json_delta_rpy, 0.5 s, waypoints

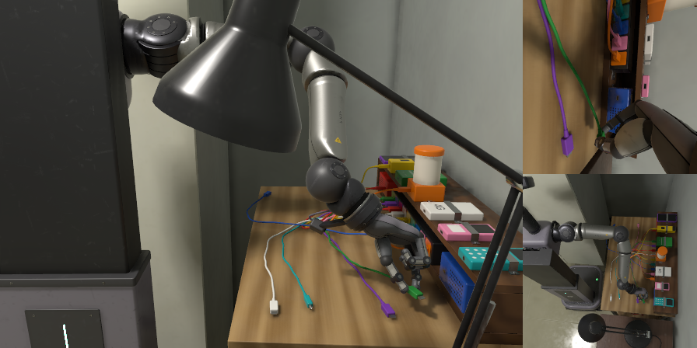R -219 -571 46, -55 -20 -81, 34 -94 0, 3, tips 12 27 105, 13 48 106, 5 37 62, -8 34 54. Base. Camera -808 -349 392, 96 1 -28, 0 -100 -1

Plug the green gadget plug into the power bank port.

{"arm": {"position": {"x": 82.9, "y": 3.9, "z": 66.6}, "rotation": {"roll": 0.0, "pitch": -0.1, "yaw": 15.6}, "grip": 0.00, "thumb": {"thumb_x": 2.0, "thumb_y": 11.6, "thumb_z": -3.4}, "index": {"index_x": 1.6, "index_y": -9.7, "index_z": -3.4}, "middle": {"middle_x": 0.0, "middle_y": 0.0, "middle_z": -5.7}, "ring": {"ring_x": 0.0, "ring_y": 0.0, "ring_z": -3.3}}, "base": {"forward": 0.0, "left": 0.1, "turn_left": 0.0}}
